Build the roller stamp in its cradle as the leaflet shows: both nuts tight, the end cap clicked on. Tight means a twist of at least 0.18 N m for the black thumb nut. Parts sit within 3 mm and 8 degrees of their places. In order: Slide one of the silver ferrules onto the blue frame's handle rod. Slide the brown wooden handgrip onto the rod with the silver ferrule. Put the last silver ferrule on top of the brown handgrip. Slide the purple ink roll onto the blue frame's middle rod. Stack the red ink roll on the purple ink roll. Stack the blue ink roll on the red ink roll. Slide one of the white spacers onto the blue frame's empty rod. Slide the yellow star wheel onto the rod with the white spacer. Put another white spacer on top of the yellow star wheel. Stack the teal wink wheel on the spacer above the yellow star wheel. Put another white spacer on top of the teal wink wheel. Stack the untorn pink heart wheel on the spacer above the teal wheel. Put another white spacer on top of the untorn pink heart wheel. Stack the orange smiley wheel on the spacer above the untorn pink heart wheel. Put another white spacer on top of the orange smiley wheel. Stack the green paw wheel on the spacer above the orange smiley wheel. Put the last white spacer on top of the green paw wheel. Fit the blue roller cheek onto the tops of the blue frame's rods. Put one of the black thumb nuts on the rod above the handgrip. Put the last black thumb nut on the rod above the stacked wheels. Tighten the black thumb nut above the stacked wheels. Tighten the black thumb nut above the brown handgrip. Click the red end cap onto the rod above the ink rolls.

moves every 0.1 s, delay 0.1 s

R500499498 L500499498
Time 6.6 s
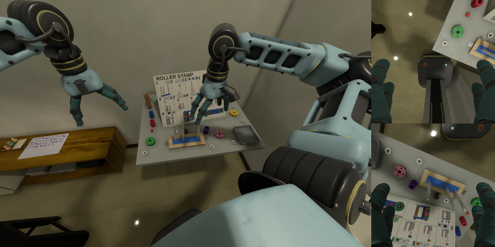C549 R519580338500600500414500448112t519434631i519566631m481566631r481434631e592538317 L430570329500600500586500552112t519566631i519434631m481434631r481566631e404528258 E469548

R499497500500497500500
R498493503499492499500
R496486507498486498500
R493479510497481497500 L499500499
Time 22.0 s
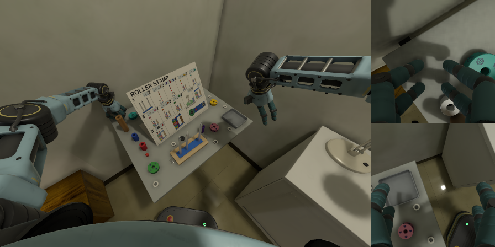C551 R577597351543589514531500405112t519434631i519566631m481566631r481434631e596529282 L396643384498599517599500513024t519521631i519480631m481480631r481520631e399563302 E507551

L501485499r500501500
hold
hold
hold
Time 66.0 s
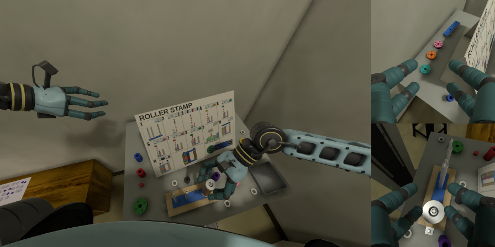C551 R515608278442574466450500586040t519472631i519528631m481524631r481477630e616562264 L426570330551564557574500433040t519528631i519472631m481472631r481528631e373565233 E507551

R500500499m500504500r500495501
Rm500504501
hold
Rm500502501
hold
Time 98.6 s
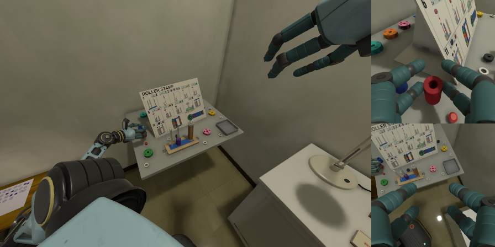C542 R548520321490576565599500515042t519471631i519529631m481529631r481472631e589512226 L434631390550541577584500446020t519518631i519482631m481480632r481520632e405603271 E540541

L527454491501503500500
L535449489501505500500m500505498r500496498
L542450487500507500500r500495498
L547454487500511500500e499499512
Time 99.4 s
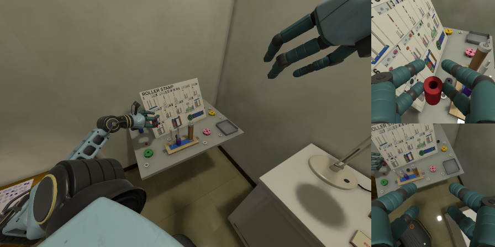C542 R548520321490576565599500515042t519471631i519529631m481529631r481472631e589512226 L459603383562541567574500432020t519518631i519482631m481481631r481519631e400597275 E540541

L560476487500523500500m500505499
L557483487501521500500r500494499
L549491488501517500500m500506499
L534497490500512500500
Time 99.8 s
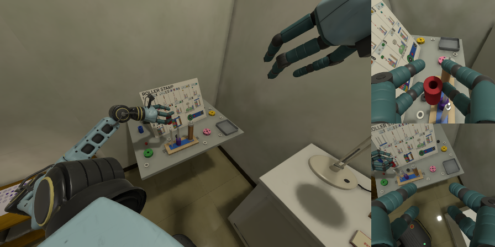C542 R548520321490576565599500515042t519471631i519529631m481529631r481472631e589512226 L479594378576541550555500416020t519518631i519482631m481481631r481519631e399594288 E540541

L519500494m500506498
L507500497500503499500m500506498
Lr500494498
Lm500506498
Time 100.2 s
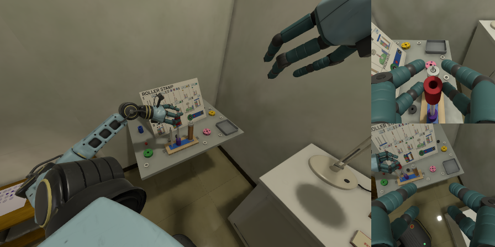C542 R547520321490576565599500515042t519471631i519529631m481529631r481472631e589512226 L488594376581541542546500411020t519518631i519482631m481481631r481519631e400593294 E540541

hold
L500503498
L499511498r500493498
L499519498
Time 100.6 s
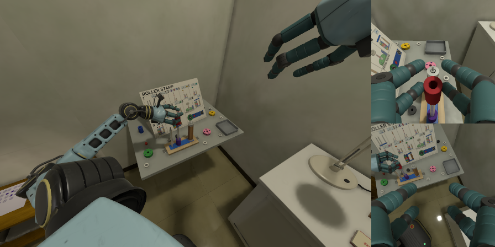C542 R548520321490576565599500515042t519471631i519529631m481529631r481472631e589512226 L488594376581541542546500411020t519518631i519482631m481481631r481519631e400593293 E540541

L499523499m500507498
L500525499
L500525499
L500531498
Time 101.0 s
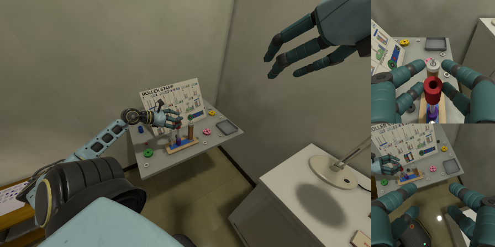C542 R548520321490576565599500515042t519471631i519529631m481529631r481472631e589512226 L488601376582540542546500411020t519518631i519482631m481481631r481519631e401595291 E540541

L500540498e503507493
L500545498
L500544499
L500534499t500508500i500492500m500498498r500502498
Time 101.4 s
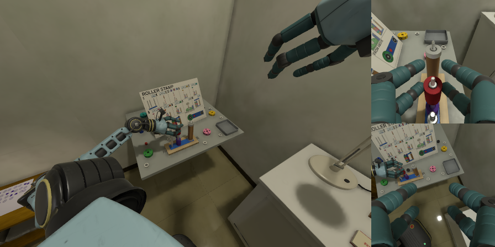C542 R548520321490576565599500515042t519471631i519529631m481529631r481472631e589512226 L488614376582540541545500411020t519518631i519482631m481481631r481519631e402598288 E540541

L500520498m500497498r500503498
Lm500496498r500504498
Lm500496500r500505500
L500499499m500495501r500505501
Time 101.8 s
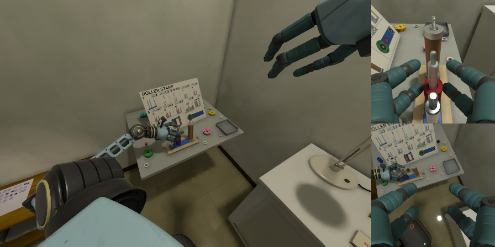C542 R547520321490576565599500515042t519471631i519529631m481529631r481472631e589512226 L488623376582540542545500411034t519526631i519475631m481478630r481521630e404600287 E540541

hold
Lm500497501r500502501
hold
hold
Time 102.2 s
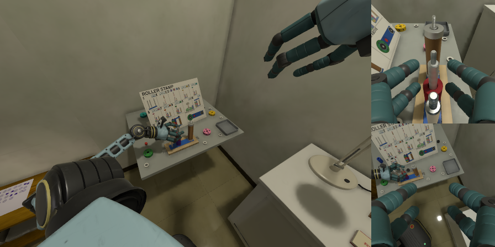C542 R548520321490576565599500515042t519471631i519529631m481529631r481472631e589512226 L488623376581541542546500411036t519526631i519474631m481474631r481526631e403600287 E540541

L491493494
L481487489t500502500i500498500m500498500r500502500
L466480481
L455477476500499501500i500498500
L448482479500495502500
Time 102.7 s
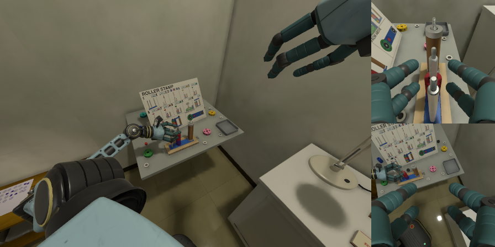C542 R547520321490576565599500515042t519471631i519529631m481529631r481472631e589512226 L482620373581540542546500411039t519528631i519473631m481472631r481527631e402599282 E540541

L445489488499491502500e501499462
L444500501498487503500e508506471
L444508512498484503500
L445513521497481503500
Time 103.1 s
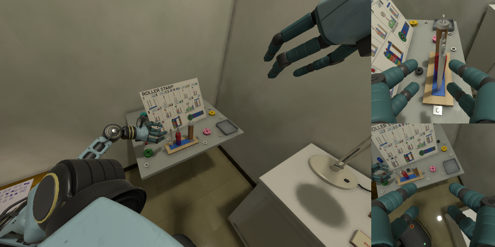C542 R548520321490575565599500515042t519471631i519529631m481529631r481472631e589512227 L464615369576543548553500415040t519528631i519472631m481472631r481528631e401598269 E540541

L445514525497480503500
L447514529497480504500
L449513533497480504500
L453514538496480504500
